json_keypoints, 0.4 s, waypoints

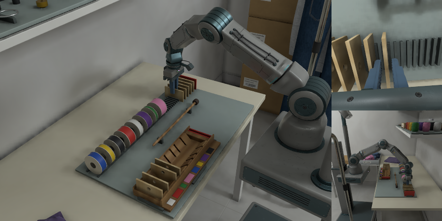R 671 -103 64, 0 0 -100, -10 99 0, 17. Base. Camera -146 1001 897, 51 -65 -57, -79 -61 -2
{"arm": {"points": [671.2, -103.8, 184.1, 672.8, -121.8, 64.0, 669.1, -84.8, 64.2]}, "base": [0.0, 0.0, 0.000]}

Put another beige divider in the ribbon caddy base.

{"arm": {"points": [670.8, -102.3, 182.8, 671.7, -112.9, 62.8, 669.5, -92.8, 62.7]}}
